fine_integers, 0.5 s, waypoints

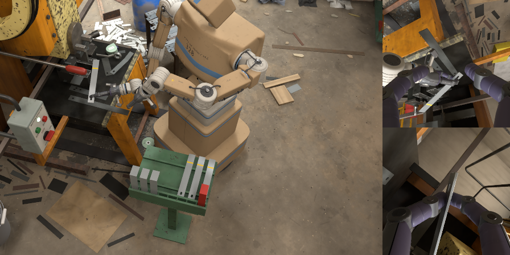R 540 -321 54, 86 -51 -10, 38 48 79, 0, tips 0 -6 145, 0 7 146. L 464 -65 178, 15 -47 -87, 98 15 9, 46, tips 0 32 146, 0 -31 147. Base. Camera 1111 885 1655, -42 -37 -83, -71 70 5
54003,-32119,5416,11164,12550,2928,0,0,-552,14476,0,722,14595,46387,-6475,17796,17631,20116,-3596,4583,0,3174,14563,0,-3070,14659,0,0,0

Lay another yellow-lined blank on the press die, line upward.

52705,-37348,5302,14108,9055,4044,0,0,1985,12729,0,-3270,11609,46070,-6496,17535,18134,19929,-3450,4604,0,3159,14561,0,-3101,14665,1,4,0
